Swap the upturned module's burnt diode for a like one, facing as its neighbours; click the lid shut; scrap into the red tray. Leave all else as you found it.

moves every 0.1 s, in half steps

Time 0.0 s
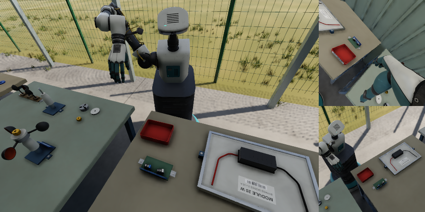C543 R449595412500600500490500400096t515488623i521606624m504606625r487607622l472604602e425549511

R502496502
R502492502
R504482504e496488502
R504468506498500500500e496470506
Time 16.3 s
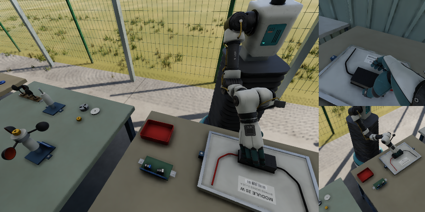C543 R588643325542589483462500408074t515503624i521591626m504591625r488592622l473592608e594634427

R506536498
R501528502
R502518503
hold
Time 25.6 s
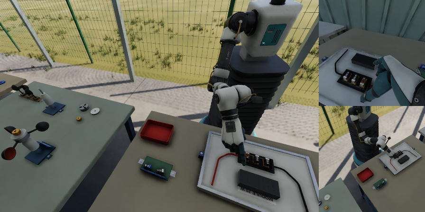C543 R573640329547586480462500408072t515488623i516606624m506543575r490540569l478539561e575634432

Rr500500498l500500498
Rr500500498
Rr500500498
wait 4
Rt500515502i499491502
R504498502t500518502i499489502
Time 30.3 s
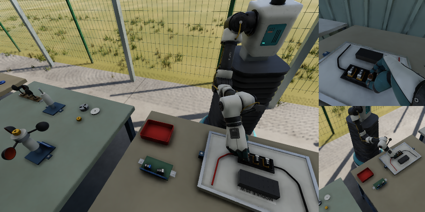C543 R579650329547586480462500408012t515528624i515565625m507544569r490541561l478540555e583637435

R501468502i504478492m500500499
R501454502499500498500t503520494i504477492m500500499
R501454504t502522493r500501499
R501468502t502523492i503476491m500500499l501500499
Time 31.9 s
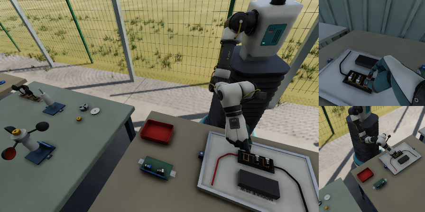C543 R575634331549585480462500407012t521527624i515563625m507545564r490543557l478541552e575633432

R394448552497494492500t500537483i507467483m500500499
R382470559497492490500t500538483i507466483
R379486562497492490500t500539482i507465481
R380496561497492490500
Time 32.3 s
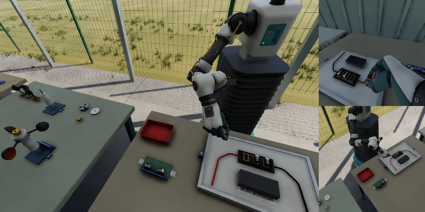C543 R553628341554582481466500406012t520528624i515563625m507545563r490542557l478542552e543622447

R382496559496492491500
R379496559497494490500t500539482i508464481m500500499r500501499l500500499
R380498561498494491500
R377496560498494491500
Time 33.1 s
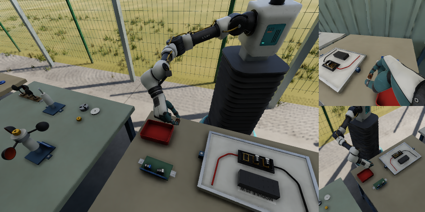C543 R506628363565574483475500403012t518527624i515563625m507545562r490543556l478542551e518587466

R406498548498492491500
R438498534
R468498521500498497500
R493498510
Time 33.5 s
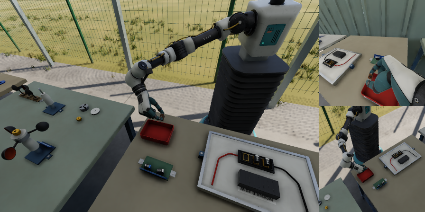C543 R491628369569571484478500402012t515528624i515563625m507545562r490543556l478542551e520590458

Rt503539482i507463480
R505496504
hold
hold
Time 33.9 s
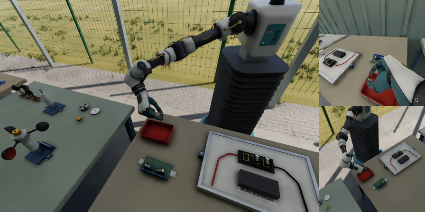C543 R491628370569571484478500402011t511528624i517563625m507545562r490543556l478542551e520590457

hold
Rt510538483i506463480
R508494504
hold
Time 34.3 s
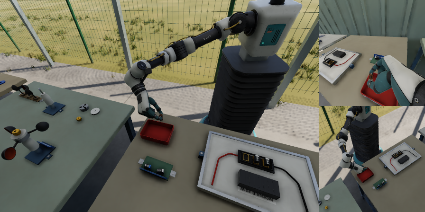C543 R491628370569571484478500402011t510528623i516563625m507545562r490543556l478542551e520590457

hold
hold
Rt510539482
B506503495
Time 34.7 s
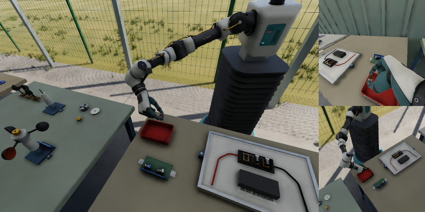C543 R491628370569571485478500402011t513528624i516563625m507545562r490543556l478542551e519589458

B517508486
B529514475
B538518468
B543520464
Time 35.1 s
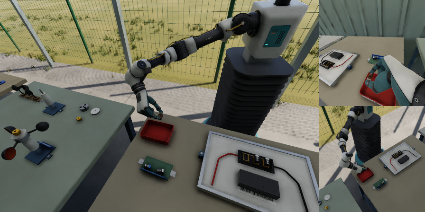C543 R489628370568571480472500404012t517527624i515563625m507545562r490543556l478542551e523589455

R504498499 B544521463
B541519466
B533516472
Rt503539482 B522510481
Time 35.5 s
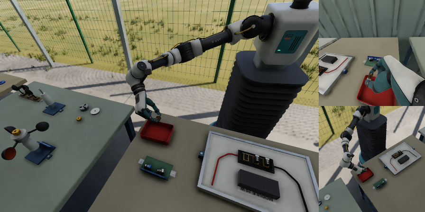C543 R486628366565571474463500407012t518527624i515563625m507545562r490543556l478542551e528589450

B510505490
hold
hold
hold
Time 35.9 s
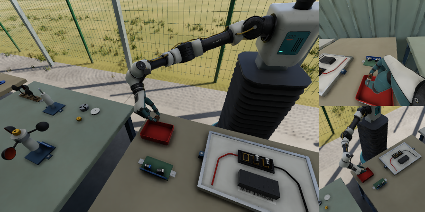C543 R485628368565571473461500408012t517527624i515563625m507545562r490543556l478542551e528589449

hold
hold
hold
Rt502539482
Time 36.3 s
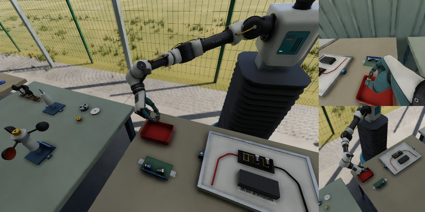C543 R486628367565571473462500408012t517527624i515563625m507545562r490543556l478542551e528589449

hold
hold
hold
R507518501503500508500
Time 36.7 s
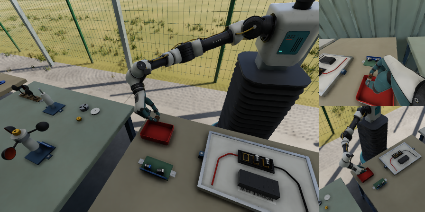C543 R485628367565571473461500408012t516527624i515563625m507545562r490543556l478542551e528589449

R509546503506500517500
R513586504512500528500
R513608504514500535500
R511598502512500528500
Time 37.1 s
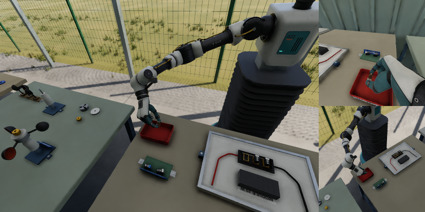C543 R486643368553582478462500408012t516527624i515563625m507545562r490543556l478542551e530593453

R507566501
R504540501502500504500
R504530501500500503500
R504518501
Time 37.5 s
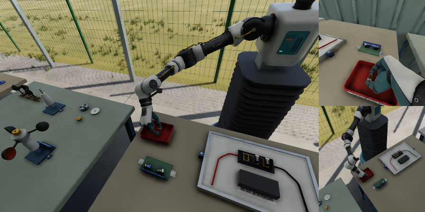C543 R487654368548586480462500408012t516527624i515563625m507545562r490543556l478542551e532599452

R503508503
hold
hold
Rt502531488i506471487
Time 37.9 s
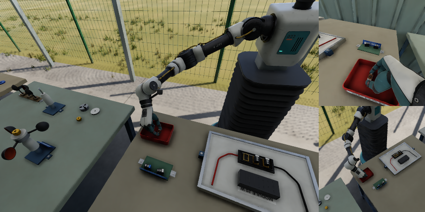C543 R487656368547586480462500408012t516527624i515563625m507545562r490543556l478542551e533600451

Rt500511497i501490497
R503496500t500499500i500501500
Rt500497500i500503500
Rt500495500i500504500
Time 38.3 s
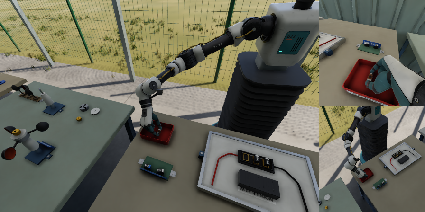C543 R487656368547586480462500408015t516525624i515565625m507545562r490543556l478542551e533600451

Rt500490500i500511500m500499505r500498503l501499504
R504494501t499492500i500509500m500499506r500499503l500499503
Rt499497500i500505500m500500507r500498506l501498506
Rm499500506r500499504l500499503
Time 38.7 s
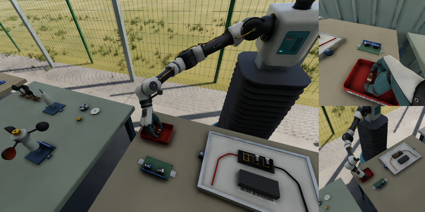C543 R487656368547586480462500408028t515517624i515575625m507544568r490542559l478540554e533600451

R503494503m499500505l500500503
R503490503t500501500r500500502l500500502
R503472503m500500502r500500502
R504452501r500500502
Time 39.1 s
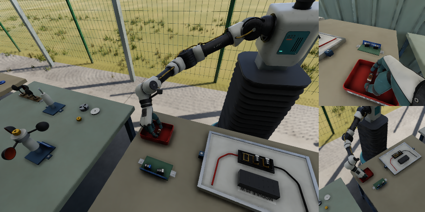C543 R487654368547586480462500408027t515518624i515575625m506544573r490541564l478539558e532599452

R504434501r500500502l501500501
R506428497500504500500
R505442486500516500500r500499501
R509462467500528500500l500500501
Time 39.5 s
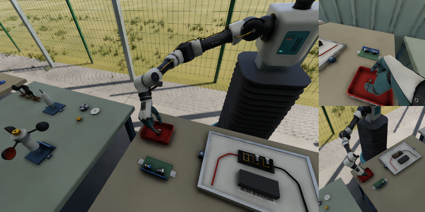C543 R487642367547586479458500409026t515518624i515575625m506543574r490541566l479539559e529591457

R514484453500540500500
R515492443500548500500
R518496437500552500500
R516496436499554499500
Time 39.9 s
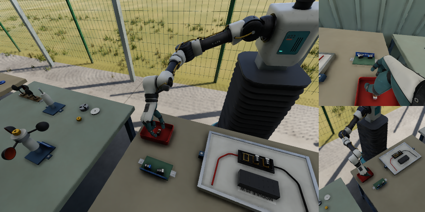C543 R489641356539586467434501425026t515518624i515575625m506544574r490540566l479539560e531594459

R517494434497554500500
R515496434499556501500
R516496430499558501500
R517504423500564500500
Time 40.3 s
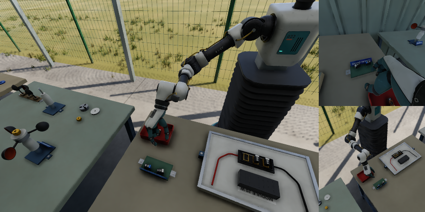C543 R491641343524586454412500453026t515518624i515575625m506544574r490540566l479539560e540613447

R518516419500568500500
R521524416501568501500
R520518420501564501500
R516506436501550501500
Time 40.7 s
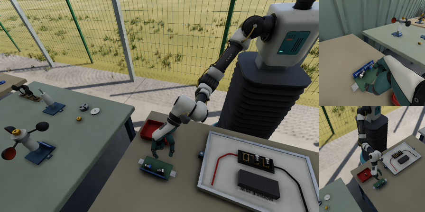C543 R493644327503586448400500495026t515518624i515575625m506544574r490540566l479539560e559625419

R513498460501534501500
R506498481501518501500
hold
hold
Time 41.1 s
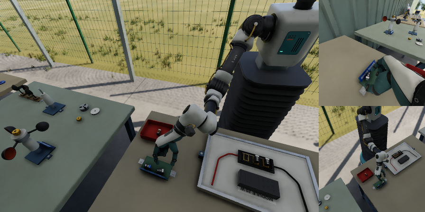C543 R494645321495586449401500511026t515518624i515575625m506544574r490540566l479539560e566623409

hold
hold
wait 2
R500496503
hold
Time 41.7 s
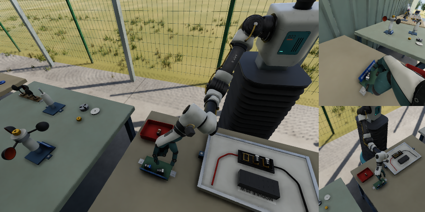C543 R494645321495586449401500511026t515518624i515575625m506544574r490540566l479539560e566623409

hold
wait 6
R494502497t500503500i500497500
R486510492t500505500i500495500l500500499
R477520487500498500500t501518497i502483497m500500498r500501498l500500498
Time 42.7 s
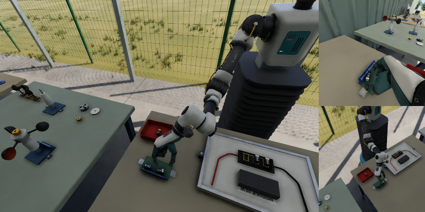C543 R493646320495586449401500511023t515520624i515573625m506544574r490540566l478539560e565622408

R477524487500496500500t501507499i501493499m501500500r500501500l501500500
R486524492t500496501i499504501m500500501r500500501
R496522499t499491502l500500501
R501522501499500501500i499505501
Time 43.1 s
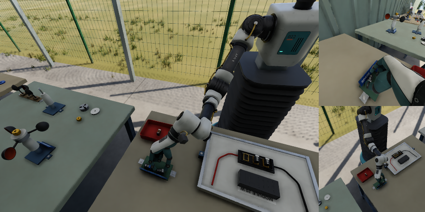C543 R489651318496586449400500509018t515524624i515571625m506543574r490540566l479539560e565620405

R503524503t500498500
R501518501
R503510500
hold
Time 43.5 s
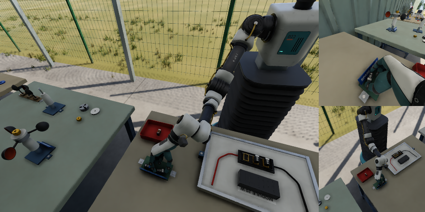C543 R489655318495586449400500509021t515522624i515571625m506543574r490540566l478539560e565620405

hold
hold
Rt500505500i500495500
hold
Rt500505500i500494500
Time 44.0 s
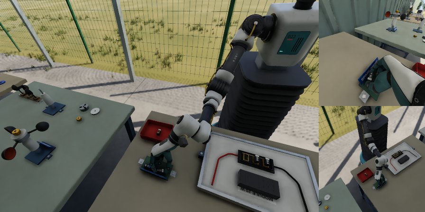C543 R489656318495586449400500509016t515525624i515568626m506543574r490540566l478539560e566620405

Rt500504500i500494500
Rt500501500i500498500
Rt500506498i501494498m500500499r500500499l501500499
Rt501511497i502489496m500500497r500500497l501500497
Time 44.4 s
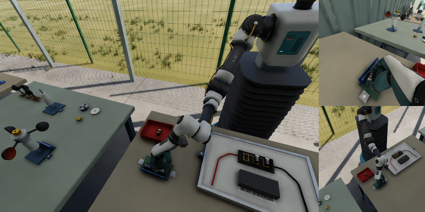C543 R489656318495586449400500509013t515526624i515566626m506543574r490540566l479539559e566620405

Rt501515496i502486496
Rm500500497r500500497l501500497
Rm500500497r500500497
Rm500500497r500500497l500500498
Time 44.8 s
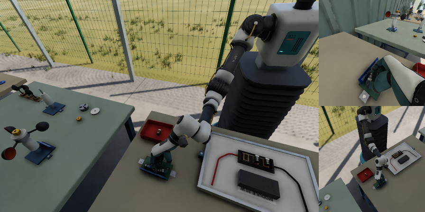C543 R489656318495586449400500509012t515527624i515565625m506544570r490540562l479539556e566620405

Rm500500497r500500497l500500498
hold
Rm500500497r500501497l500501498
R503494503
R503488503t502514496m500500497l500501498
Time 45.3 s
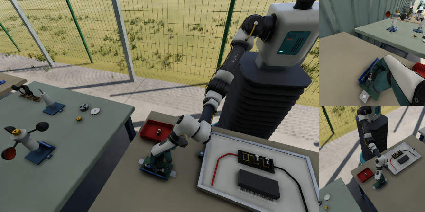C543 R489655318495586449400500509012t515527624i515565625m506544566r490541558l479540553e566620405

R503482503m500501497r500501499
R501466501
R501456501
R501458501r499501499l500501499
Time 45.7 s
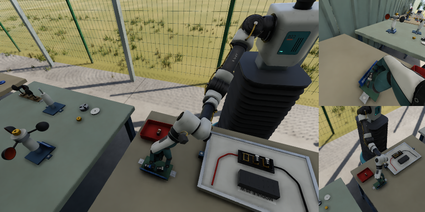C543 R489650318495586449400500509012t515528624i515566625m506545563r490541557l478541552e565620405

R503472503
R503484503
hold
hold
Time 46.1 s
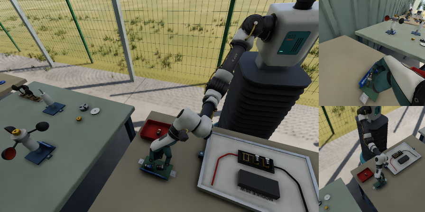C543 R489648318495586449400500509012t515528624i515566625m506545563r490542556l478542551e564619406

hold
R503492500
R503482500
R504460501
R507438507497496500500
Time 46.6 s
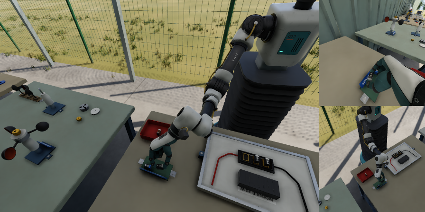C543 R489643318495586449400500509012t515528624i515566625m506545563r490542556l478542551e564619405

R516420518492488500500
R531418531486476501500
R547434546476464499500
R559454555469454498500
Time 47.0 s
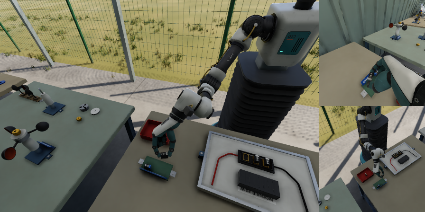C543 R494631322503581441400500495012t516528624i515566625m506545563r490542556l478542551e558622417

R566478561467446494500
R570490560467444491500
R569500556470446488500
R563500550471454487500
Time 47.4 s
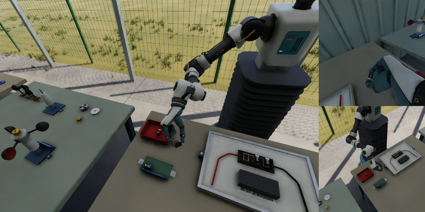C543 R509628335532565431409500458012t516528624i515566625m506545563r490542556l478542551e543617451

R544498535480466489500
R528496520488480492500
R512496508
R506498503497496497500
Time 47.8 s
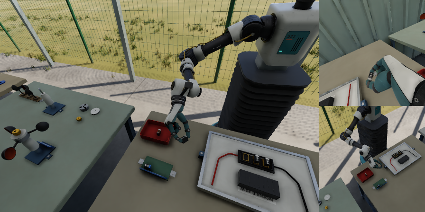C543 R514628338543558431415500448012t516528624i515566625m506545563r490542556l478542551e536605463

R501498501
hold
hold
hold
hold
